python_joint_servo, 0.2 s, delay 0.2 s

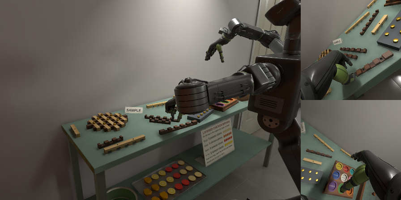R joints 117 36 -84 109 -98 93 -108, 463 -103 328, 1 0 -100, 100 0 1, 96, tips 15 -12 123, 21 106 124, 4 106 125, -13 107 122, -28 104 102. L joints 47 86 -61 137 48 -59 55, 377 297 68, 1 1 -100, -99 11 0, 16, tips 15 -25 125, 15 -69 126, 6 -44 74, -10 -40 66, -21 -40 59. Torso joints 415. Base. Camera -297 968 484, 76 -57 -32, -60 -80 0
right.servo_j([2.046, 0.634, -1.460, 1.903, -1.704, 1.623, -1.884])
right.gripper.move(0.096)
right.move_thumb(0.015, -0.012, 0.123)
right.move_index(0.021, 0.106, 0.124)
right.move_middle(0.004, 0.106, 0.125)
right.move_ring(-0.013, 0.107, 0.122)
right.move_little(-0.028, 0.104, 0.102)
left.servo_j([0.825, 1.501, -1.062, 2.396, 0.831, -1.026, 0.961])
left.gripper.move(0.016)
left.move_thumb(0.015, -0.025, 0.125)
left.move_index(0.015, -0.069, 0.126)
left.move_middle(0.006, -0.044, 0.074)
left.move_ring(-0.010, -0.040, 0.066)
left.move_little(-0.021, -0.040, 0.059)
torso.move(0.415)
base.move(0.000, 0.000, 0.000)

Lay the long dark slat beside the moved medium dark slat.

left.servo_j([0.752, 1.462, -1.111, 2.374, 0.690, -0.990, 1.034])
left.move_thumb(0.015, -0.025, 0.124)
left.move_index(0.015, -0.069, 0.125)
left.move_ring(-0.010, -0.040, 0.065)
left.move_little(-0.022, -0.040, 0.058)
